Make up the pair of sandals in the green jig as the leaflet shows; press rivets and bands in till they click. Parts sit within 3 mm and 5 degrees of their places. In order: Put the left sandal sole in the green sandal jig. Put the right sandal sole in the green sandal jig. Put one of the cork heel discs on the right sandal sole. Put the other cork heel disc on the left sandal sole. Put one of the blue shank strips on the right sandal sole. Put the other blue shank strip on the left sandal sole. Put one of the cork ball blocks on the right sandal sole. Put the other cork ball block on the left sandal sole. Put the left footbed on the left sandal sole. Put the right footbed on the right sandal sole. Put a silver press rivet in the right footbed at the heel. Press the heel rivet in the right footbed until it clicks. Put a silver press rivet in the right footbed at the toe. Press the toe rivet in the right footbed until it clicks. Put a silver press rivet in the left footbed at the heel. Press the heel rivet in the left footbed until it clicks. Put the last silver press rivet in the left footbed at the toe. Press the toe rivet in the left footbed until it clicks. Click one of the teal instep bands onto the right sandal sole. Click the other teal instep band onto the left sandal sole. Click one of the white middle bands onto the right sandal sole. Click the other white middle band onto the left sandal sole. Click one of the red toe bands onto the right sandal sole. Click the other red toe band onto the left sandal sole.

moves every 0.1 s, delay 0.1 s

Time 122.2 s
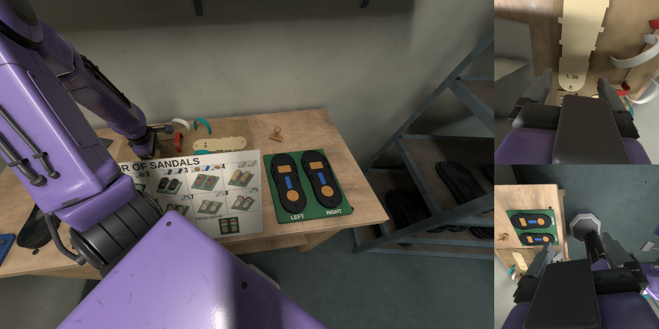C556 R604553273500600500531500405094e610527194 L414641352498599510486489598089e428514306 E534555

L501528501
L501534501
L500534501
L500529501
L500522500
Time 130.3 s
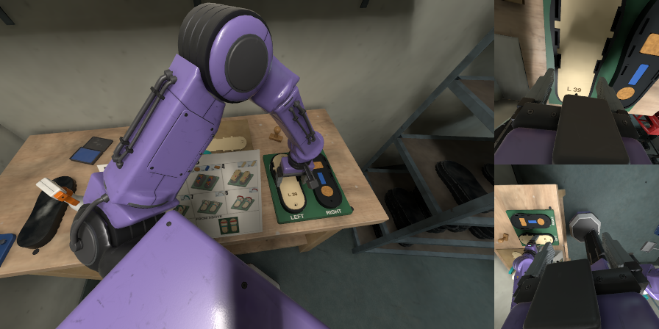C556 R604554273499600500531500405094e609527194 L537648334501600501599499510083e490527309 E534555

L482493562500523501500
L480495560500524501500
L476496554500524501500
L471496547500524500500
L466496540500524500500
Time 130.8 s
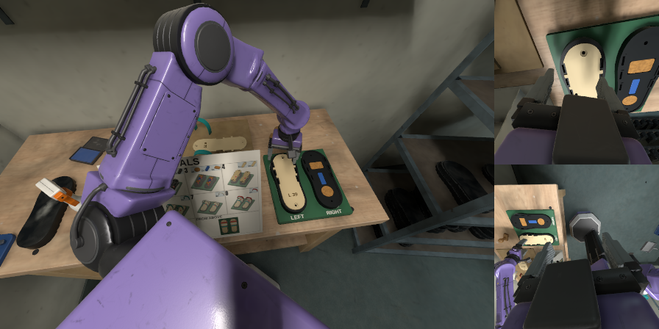C556 R604553273500600500531500405094e610527194 L530643357501600500598499478083e478532322 E534555

L461496534501524500500
L457496528501524500500e459503514
L453496522501524500500
L451495518500524500500
L449495515500524500500
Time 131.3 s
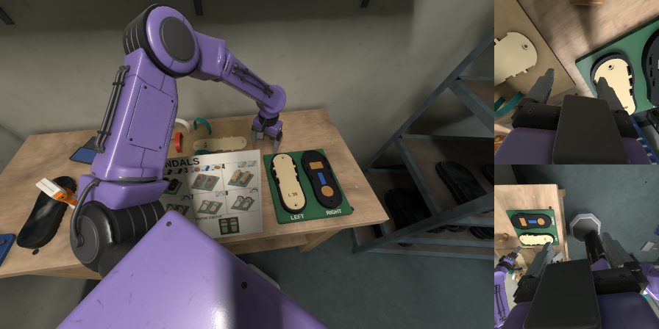C556 R604553273499600500531500405094e610527194 L514642371501600500584499446083e462534330 E534555

L448496514500524500500
L448496514500524501500
L448496514500525501500e453507500
L448496514500525501500
L448496514500524500500
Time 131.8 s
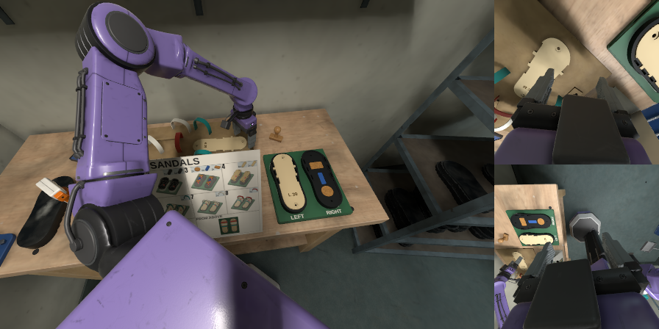C556 R604553273499600500531500405094e610527194 L490639378501600500557499418083e438536331 E534555

L447496514500524500500
L448496513500524500500
L448497513500524501500
L453499512500522501500e463516492
L459503511500519501500
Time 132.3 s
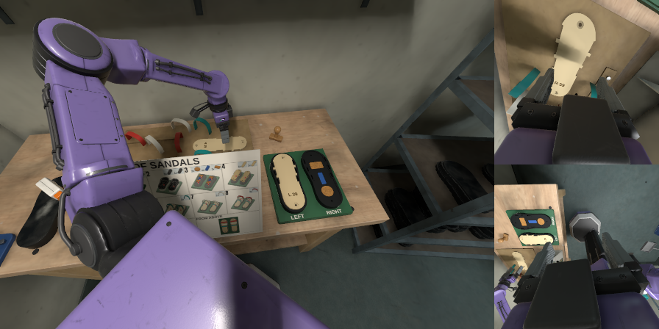C556 R604553273499600500531500405094e610527194 L468638383501600500525499403083e421541327 E534555

L470508508500513501500
L482513505500508500500
L493513502
hold
hold
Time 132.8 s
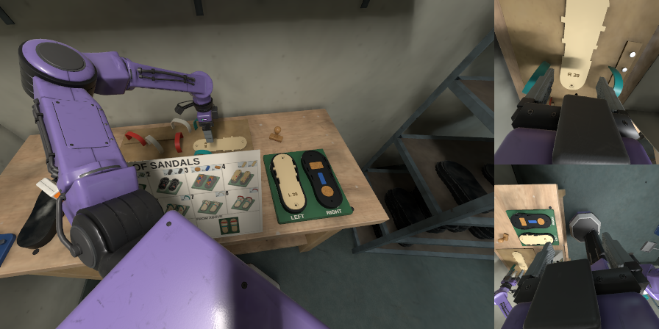C556 R604553273500600500531500405094e610527194 L458642386501600499510499400083e415546327 E534555

hold
L500500500
hold
hold
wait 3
L500508500
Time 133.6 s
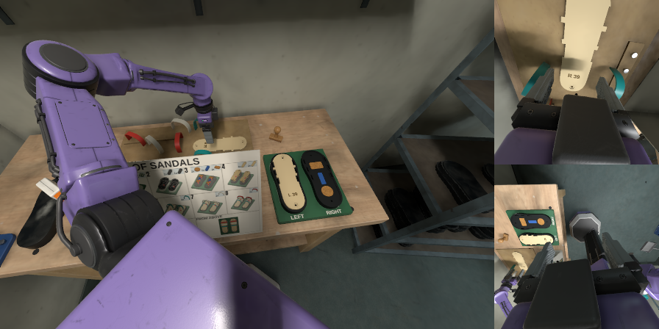C556 R604553273500600500531500405094e610527194 L458642386501600499510499400083e415546327 E534555

L500517500501500501500
L500528500
L501534500
L501533500e508515510
L501529500
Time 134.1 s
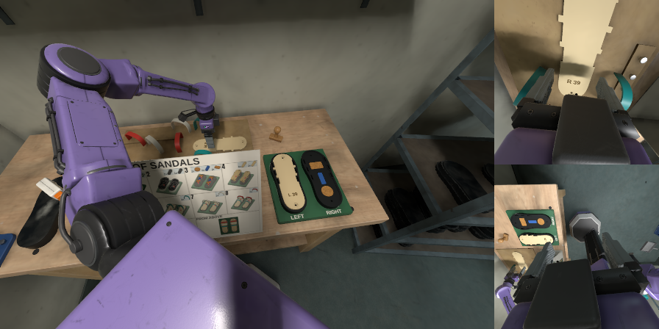C556 R604553273500600500531500405094e610527194 L459653386499600500510500400083e419549330 E534555

L500522500
L500517499
L500510499
hold
L500501500
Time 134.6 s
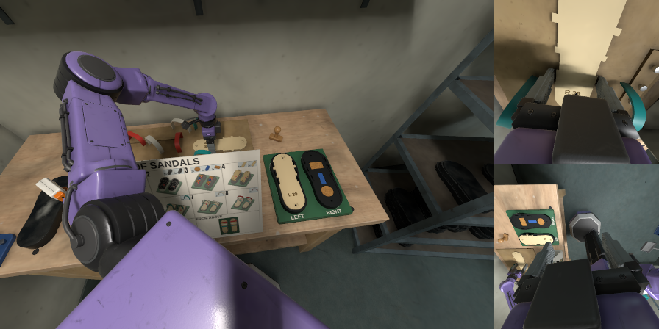C556 R604553273500600500531500405094e610527194 L459660386500600500510500400083e420552332 E534555

hold
L500500500500500500460
L500500500500500500460
L500500500500500500460
L500500500500500500490
L500500500500500500490
L500500500500500500490
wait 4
L500489500
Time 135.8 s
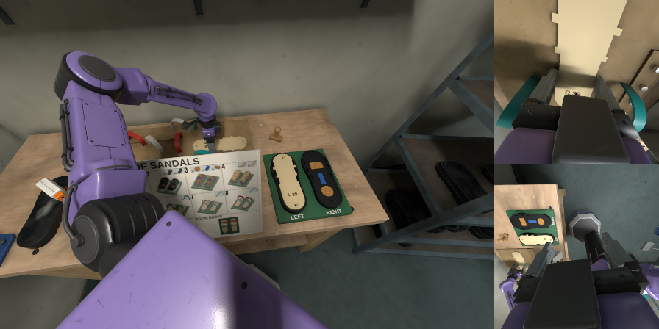C556 R604553273500600500531500405094e610527194 L459660386500600500510500400075e420553332 E534555

L500477500
L501458500500499500500
L502446499e486479484
L511438497500495500500
L523440494500491500500
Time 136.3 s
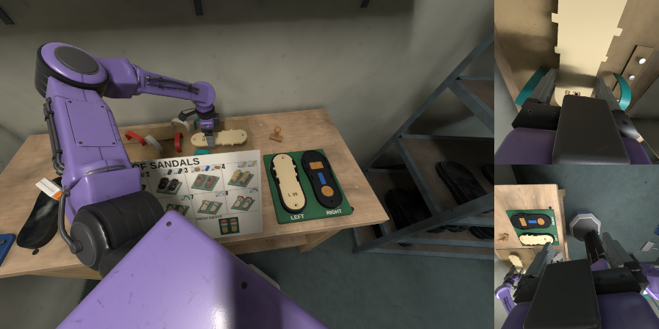C556 R604553273500600500531500405094e610527194 L459646386500600501511501401075e418548329 E534555

L539452490500485500500
L553468487499481500500
L562484485499478500500e545478506
L565494484499476500500e550483508
L565500484500475500500e552488507
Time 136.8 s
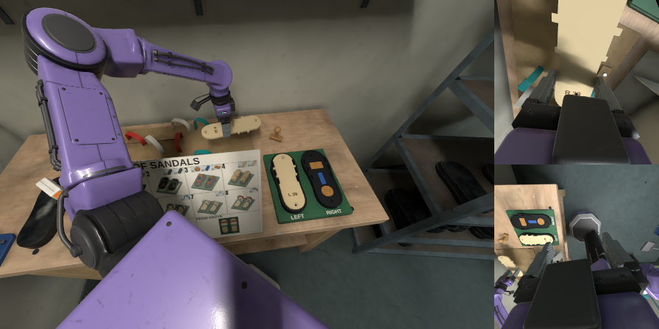C556 R604553273500600500531500405094e609527194 L480630381499600500537500407075e430534328 E534555

L565502483500475500500
L565502482500475499500
L564502481500476499500
L563502478500476499500
L562502477500476499500
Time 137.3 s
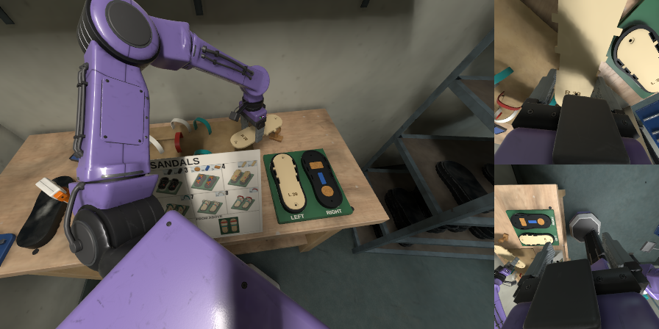C556 R604553273500600500531500405094e610527194 L507631374499600500568500426075e454531328 E534555

L561502474501475499500e550498490
L560501472501475499500e548500488
L558502470500475500500
L558501468500476500500
L556502466500476500500
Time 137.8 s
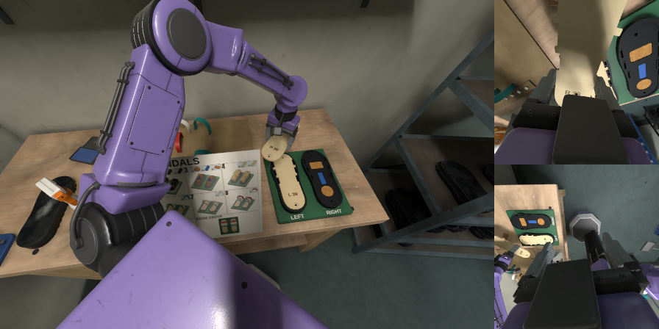C556 R604553273500600500531500405094e610527194 L532632363499600500589501455075e475531323 E534555

L556502464500476499500
L555502462500475499500
L554502461500475499500
L554504460501476499500e539512475
L553507461501476499500e537517477
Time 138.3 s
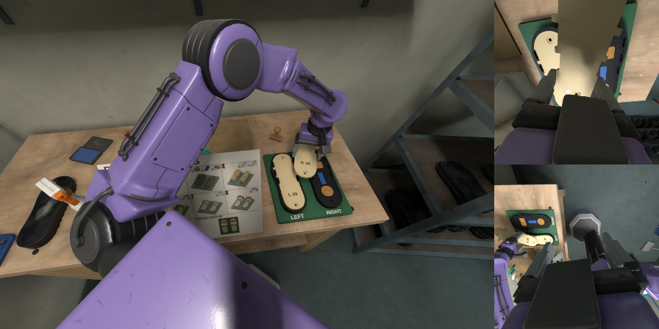C556 R604553273500600500531500405094e610527194 L555633348499600500599501489075e493534313 E534555

L548516465500479499500e531525487
L540527470500482500500e525532496
L528536479500487500500e516536507
L517540488500491499500e512534509
L508535495e509527507
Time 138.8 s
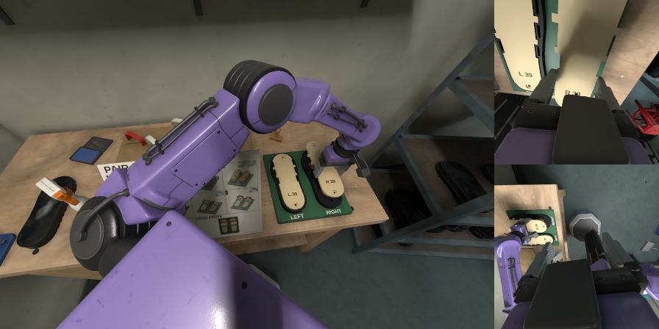C556 R604553273500600500531500405094e609527194 L570642336499600500599501513075e502543310 E534555

L503527499e506519504
L501515500e504511502
L500507500
hold
hold
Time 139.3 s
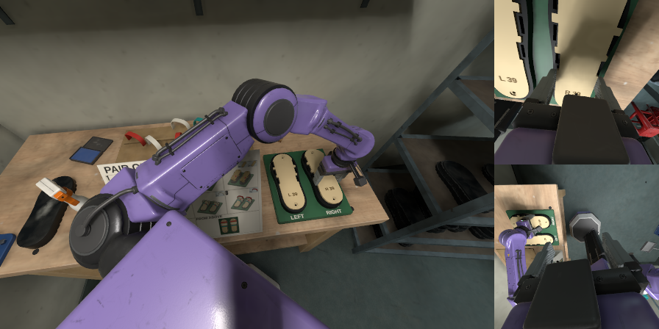C556 R604553273500600500531500405094e610527194 L572651336500600500599500515075e505551312 E534555

hold
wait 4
L499502500
L499505500500501500500
L499507500
L499507500
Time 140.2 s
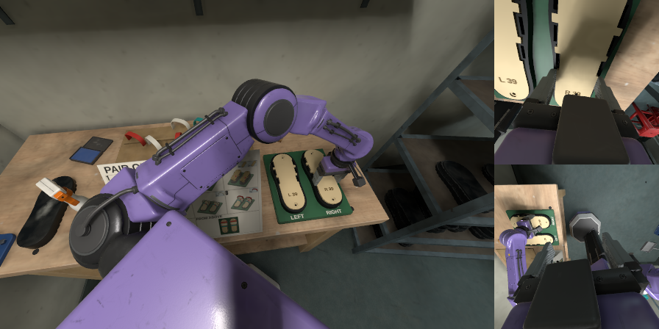C556 R604553273500600500531500405094e610527194 L572652336500600500599500514075e505552312 E534555

hold
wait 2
L500500500
hold
hold
L500500500500500500510
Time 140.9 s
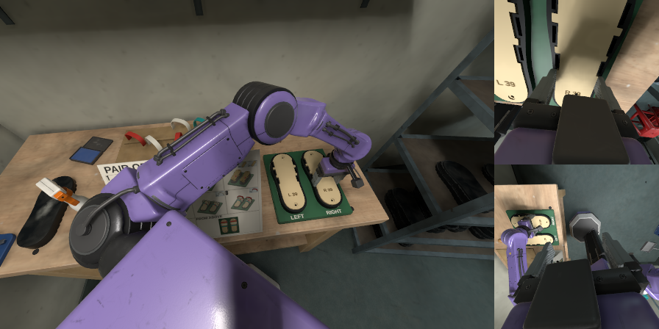C556 R604553273500600500531500405094e610527194 L572654336500600500599500514075e505553312 E534555

L500500500500500500508
hold
hold
L499494500
L499485500
L490476506
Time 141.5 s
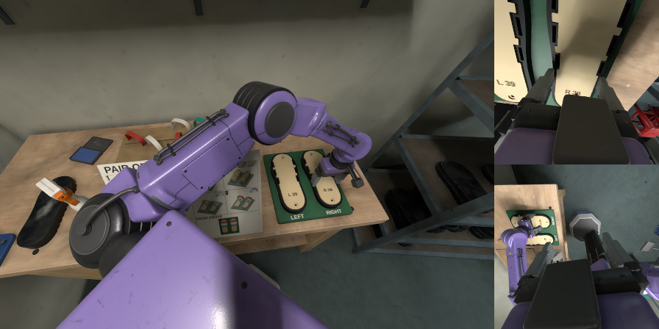C556 R604553273499600500531500405094e610527194 L571652336500600500599500514083e505552312 E534555

L476472515500499500500
L460475525500498500460
L449481532500497500460e464470519
L443488536500496501460
L441491537500496501484
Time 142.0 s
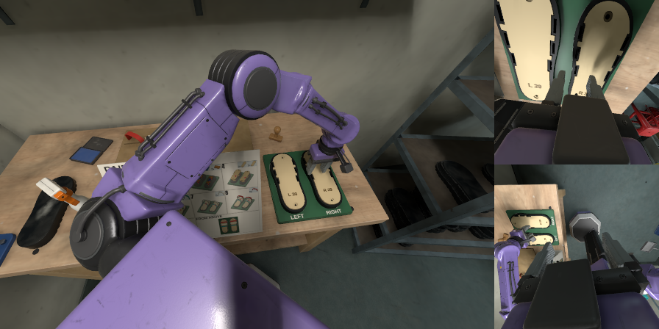C556 R604553273499600500531500405094e610527194 L556643345500600500599500517031e493539317 E534555

L440492537500497501500
L440492537500497500500
L440492537500497500500e457488517
L440493537500497500500
L439493535500497501500
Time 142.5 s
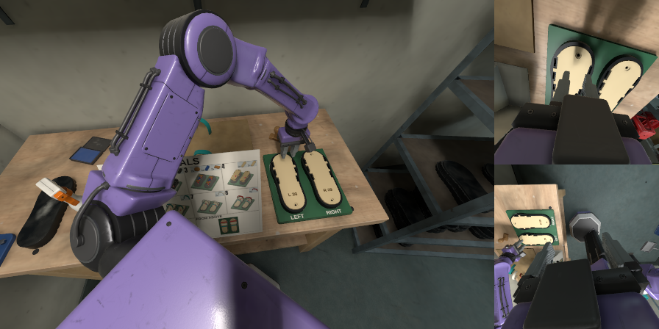C556 R604553273499600500531500405094e610527194 L531640360500600500598500522027e476532324 E534555

L437492531500497501500
L435492523500496501500
L433492512500496500500e452485501
L432492500500496500500e450483495
L432493488500497500500
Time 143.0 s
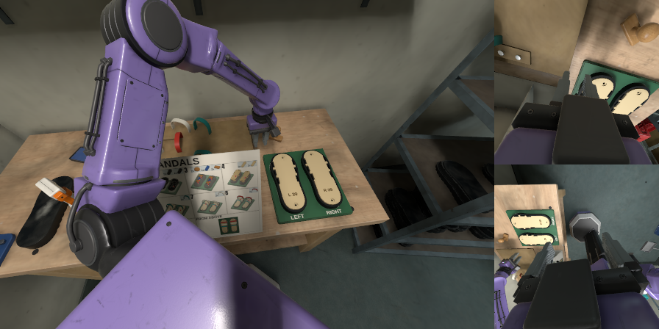C556 R604553273499600500531500405094e609527194 L504637369500600501596500527027e457527325 E534555

L435493479500497501500
L437493473499497501500
L444496472
L452501474499498501500e468487481
L465507481
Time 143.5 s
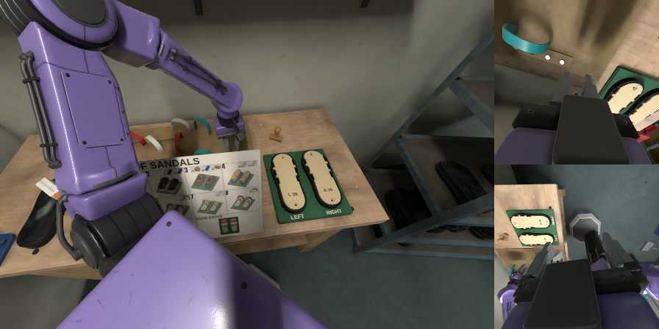C556 R604553273499600500531500405094e610527194 L479634359500600500595500530027e439519317 E534555

L479512489500499501500
L491513496
hold
hold
hold
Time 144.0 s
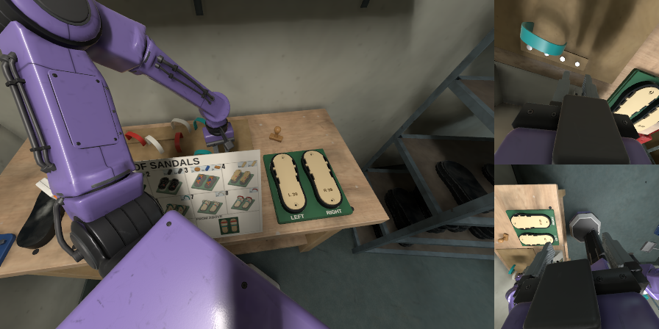C556 R604553273499600500531500405094e609527194 L474638356500600500595500531027e438519316 E534555

hold
hold
hold
hold
hold
hold
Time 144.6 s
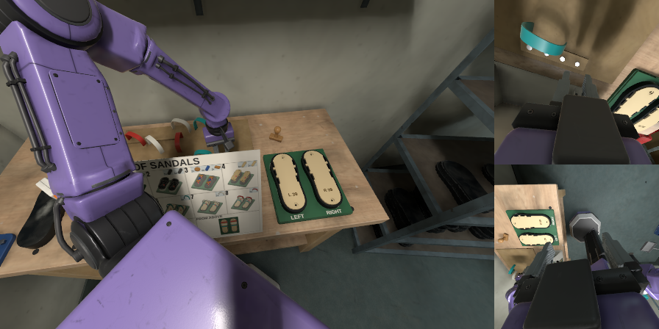C556 R604553273500600500531500405094e610527194 L474638356500600500595500531027e438519316 E534555

hold
L500508500
L501518501500500499500
L501531501
L501537502
L501537501e514520521
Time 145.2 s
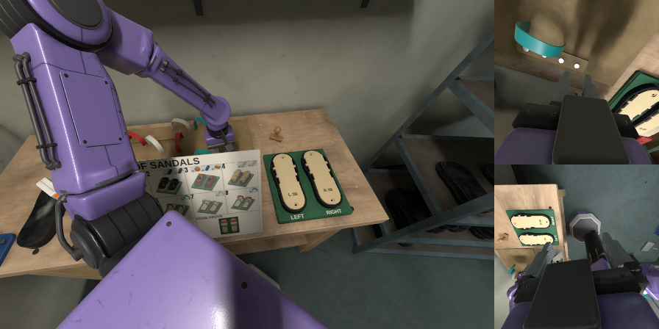C556 R604553273500600500531500405094e610527194 L474645356500600500595500531027e441523321 E534555

L500532500
L500524499
L500518499
hold
L500505500
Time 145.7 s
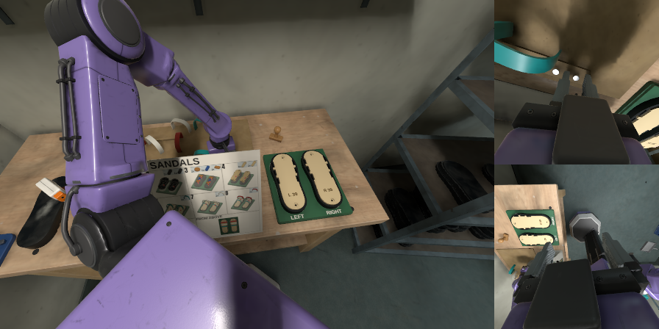C556 R604553273500600500531500405094e610527194 L474657356500600500595500531027e445529327 E534555

hold
hold
hold
L500499500500500500494
hold
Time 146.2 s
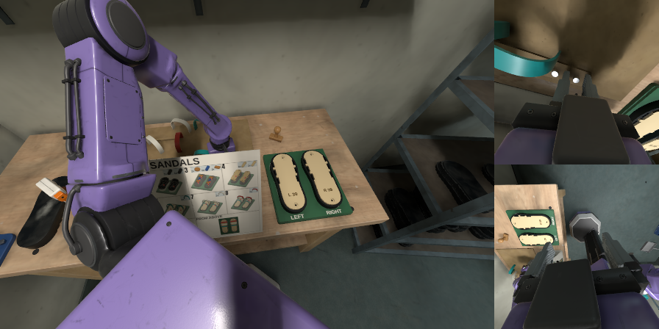C556 R604553273500600500531500405094e610527194 L474657356500600500595500531021e446529327 E534555

L500500500500500500494
L500500500
L500500500500500500494
hold
L500500500500500500496
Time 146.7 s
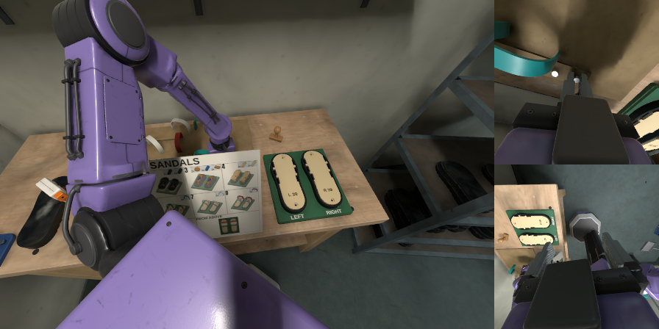C556 R604553273500600500531500405094e610527194 L474657356500600500595500531012e446529327 E534555

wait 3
L501490500
L503480501
L516471504
L531470508
L548477513e519499500
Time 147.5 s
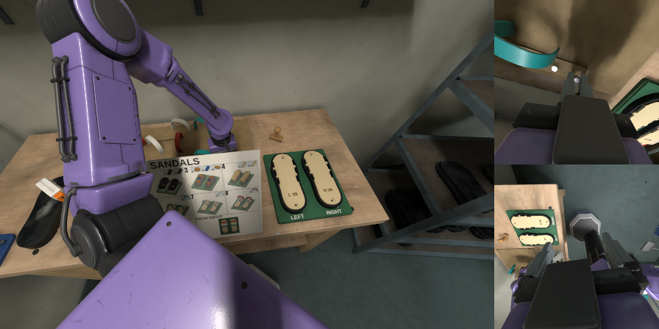C556 R604553273500600500531500405094e610527194 L479650358500600500595499531012e446525324 E534555

L559487516e529508507
L565494516e536514510
L568497513e540515509
L568497505e542514505
L567496495e543512500
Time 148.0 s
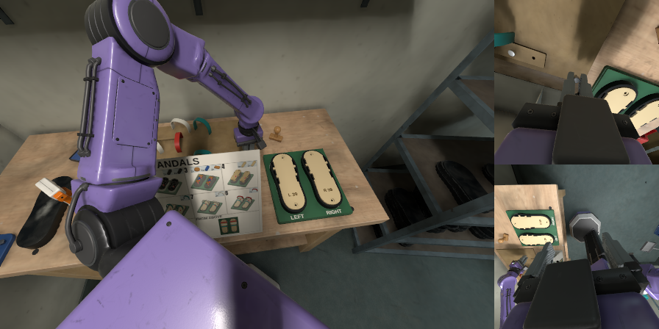C556 R604553273500600500531500405094e610527194 L504646363500600500595500531012e460530327 E534555

L565496484e543508494
L563496475500499499500e542505489
L559496466e540502486
L556496461e538500482
L553496457e536500480
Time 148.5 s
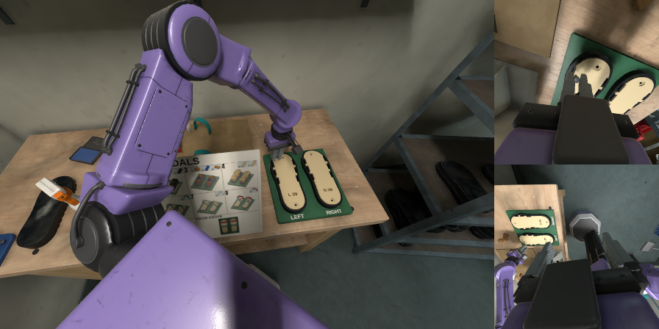C556 R604553273500600500531500405094e609527194 L530644354500600500595500532012e477532323 E534555

L552497455e535502479
L551497455e534503478
L552496455e534505477
L552496456e533507476
L552496455e533510476
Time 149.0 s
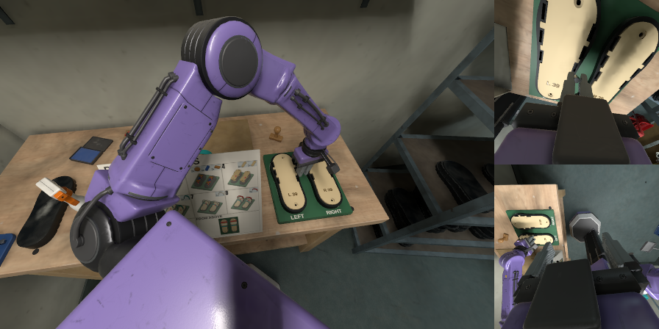C556 R604553273500600500531500405094e610527194 L552643336500600500595500532012e492533313 E534555

L551497456e531513477
L548498457500500500500e526517484
L542501463e520521493
L534505471e515524501
L521511483e509522505
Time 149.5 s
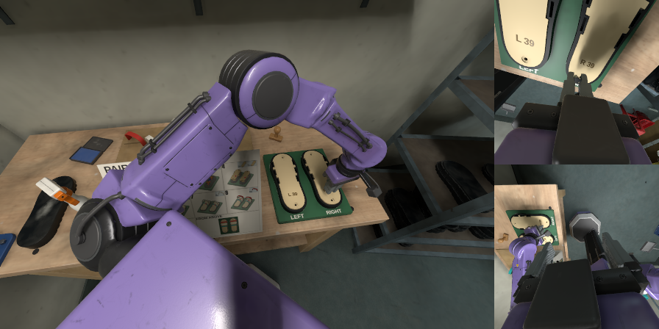C556 R604553273500600500531500405094e609527194 L571642319500600500595500532012e503540308 E534555

L510514492e505517506
L503511498e502510505
Le500504503
hold
L500500500
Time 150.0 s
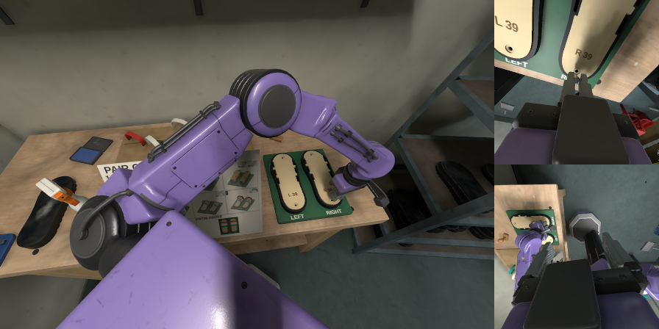C556 R604553273500600500531500405094e610527194 L574646317500600500595500532012e504545309 E534555

hold
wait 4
L500505500
L500511500e501508504
L499514500e501511506
L500513500e499511507
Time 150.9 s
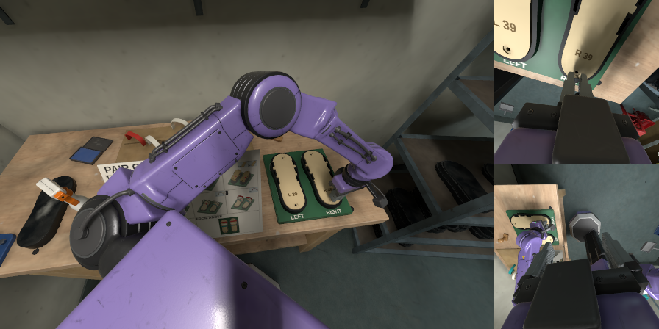C556 R604553273500600500531500405094e610527194 L574649317500600500595500532012e505547310 E534555

L500511501e499509505
L500510500e501508503
hold
hold
hold
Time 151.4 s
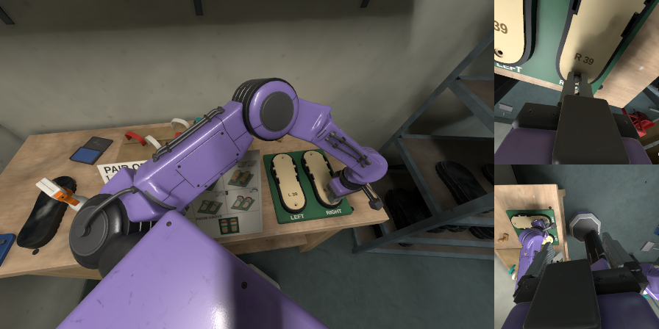C556 R604553273500600500531500405094e610527194 L574652317500600500595500532012e505550312 E534555

hold
L499500500500500500510
L499500500500500500509
hold
L500500500
hold
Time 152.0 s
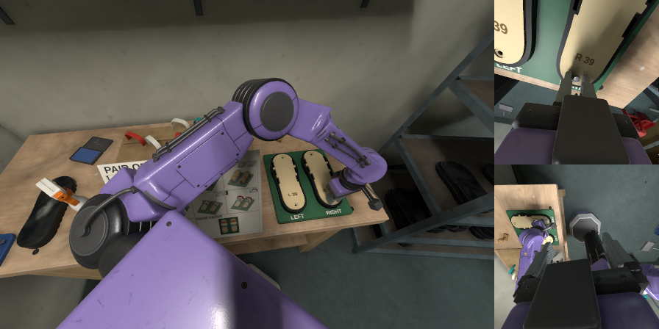C556 R604553273500600500531500405094e610527194 L574653317500600500595500532021e505550312 E534555

L500497500
L500494500
L500493500500500500494
hold
L500498500500500500494
hold
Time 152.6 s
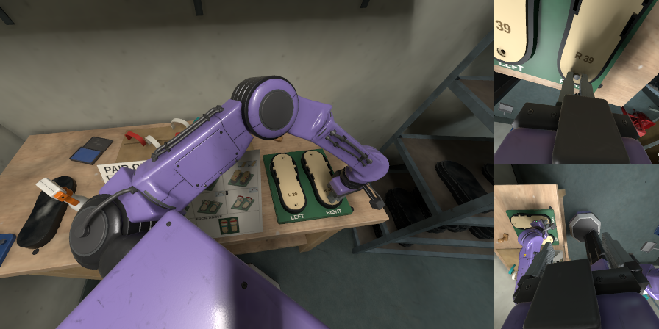C556 R604553273500600500531500405094e610527194 L574651317500600500595500532010e505549312 E534555

L500500500500500500497
hold
L499500500500500500497
hold
L500502500
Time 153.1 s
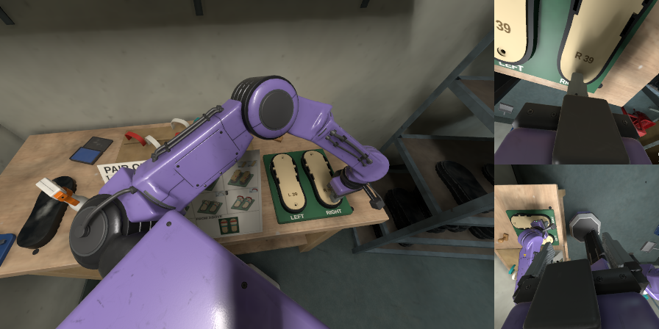C556 R604553273500600500531500405094e610527194 L574651317500600500595500532000e504549312 E534555

L500506500
L500511500
L500513500
L500514500
L500517500
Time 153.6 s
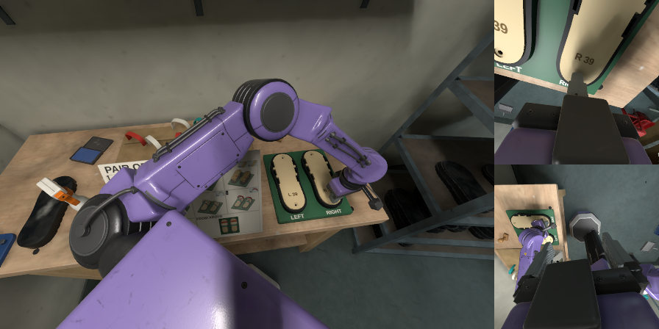C555 R604553273500600500531500405094e610528195 L575653318501600500595499532000e506550312 E534555

L500518500
hold
L499515500
L499510500
L499506500
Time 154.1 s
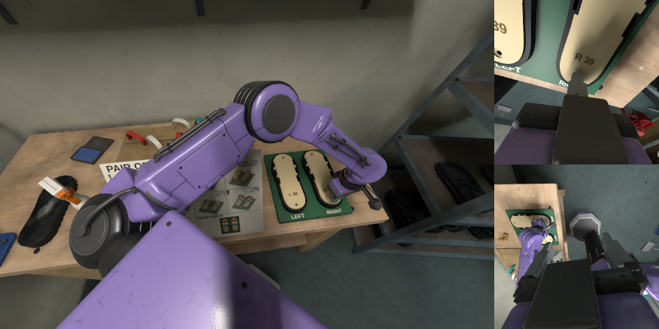C555 R604553273500600500531500405094e611528195 L575653318501600501595499532000e506550312 E534555

L499503500
L499502500
L500501500
hold
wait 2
L499491501
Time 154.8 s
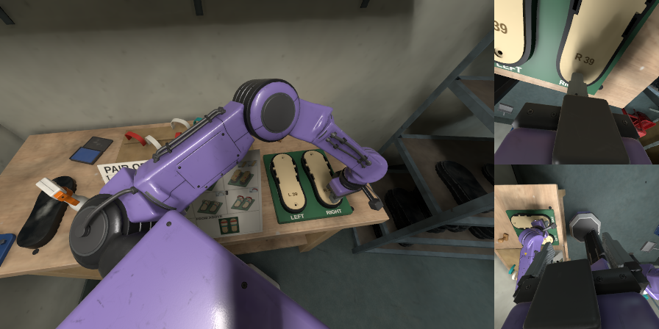C556 R604553273500600500531500405094e610527194 L574652317500600500595500532000e505550311 E534555

L496481503500499500500e491487504
L485473515500498500500e482479510
L472473528500497500527e473476517
L460480541500496500500e466476521
L453487548500495500500e462481524
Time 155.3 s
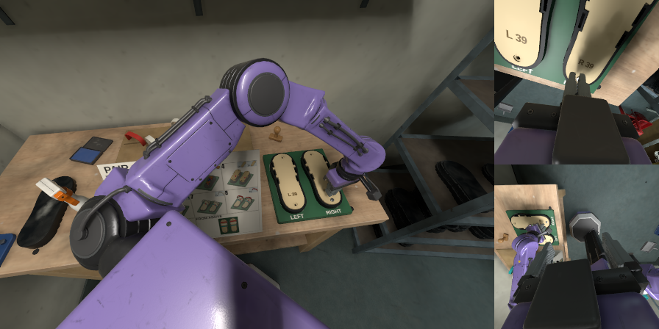C556 R604553273499600500531500405094e609527194 L567644325500600500594499534027e497542316 E534555

L451492551500495500500e461485524
L450494552500494500500e460489524
L450494551500494500500e460491522
L449495551500495501500e460494520
L449494551500495501500e461496518
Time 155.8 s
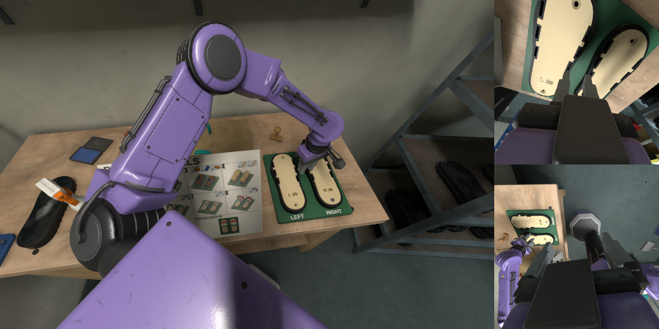C556 R604553273499600500531500405094e610527194 L546641345501600500591499542027e480537325 E534555

L450494551500495501500e461498516
L449494550500494501500e461500515
L448495549500494500500
L445494545500494500500
L441494539500494500500
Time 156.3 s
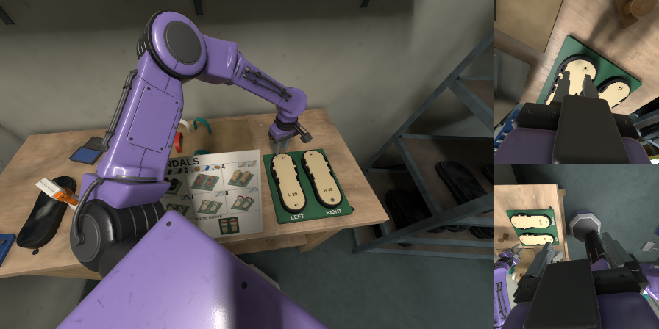C556 R604553273499600500531500405094e610527194 L524638366501600500587499549027e464537331 E534555

L436494528500494501500e454494502
L433494516500494501500e449491498
L431494502501495501500e445487492
L431494490501495500500
L432494478500496500500
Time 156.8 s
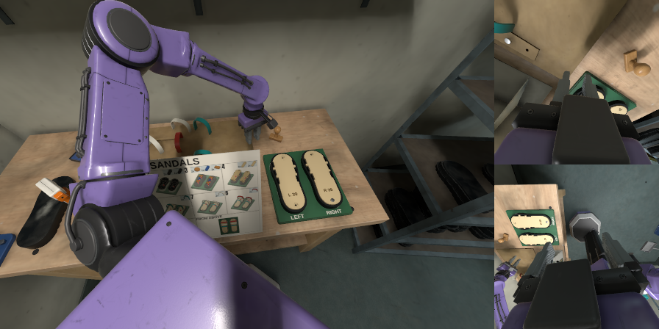C556 R604553273499600500531500405094e610527194 L497636372501600501583499556027e442532329 E534555

L435495470500496501500e445484474
L437495466499496501500
L441497466500496501500
L448500469499496501500
L457505474e470494476
